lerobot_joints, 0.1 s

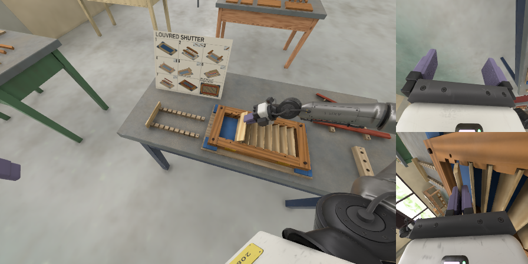R joints 53 98 -79 120 -71 24 53, 397 -436 70, 54 46 -71, -54 -46 -70, 5. L joints 117 56 -103 101 107 -97 45, 501 323 290, 0 0 -100, 0 -100 0, 94. Torso joints 307. Base. Head -33 60. Camera 216 -36 587, 42 -27 -87, -55 -84 0
{"right_j1.pos": 53.3, "right_j2.pos": 98.4, "right_j3.pos": -79.1, "right_j4.pos": 120.4, "right_j5.pos": -70.9, "right_j6.pos": 24.4, "right_j7.pos": 52.5, "right_grip.pos": 5, "left_j1.pos": 117.4, "left_j2.pos": 56.1, "left_j3.pos": -102.8, "left_j4.pos": 101.4, "left_j5.pos": 106.9, "left_j6.pos": -97.1, "left_j7.pos": 44.8, "left_grip.pos": 100, "t1.pos": 306.6, "forward.pos": 0.0, "left.pos": 0.0, "turn_left.pos": 0.0, "pan.pos": -33.0, "tilt.pos": 59.9}

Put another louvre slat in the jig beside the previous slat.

{"right_j1.pos": 52.9, "right_j2.pos": 97.5, "right_j3.pos": -79.0, "right_j4.pos": 120.1, "right_j5.pos": -72.3, "right_j6.pos": 24.1, "right_j7.pos": 53.7, "right_grip.pos": 0, "left_j1.pos": 117.4, "left_j2.pos": 56.1, "left_j3.pos": -102.8, "left_j4.pos": 101.4, "left_j5.pos": 106.9, "left_j6.pos": -97.1, "left_j7.pos": 44.7, "left_grip.pos": 100, "t1.pos": 306.5, "forward.pos": 0.0, "left.pos": 0.2, "turn_left.pos": 0.0, "pan.pos": -33.0, "tilt.pos": 59.9}
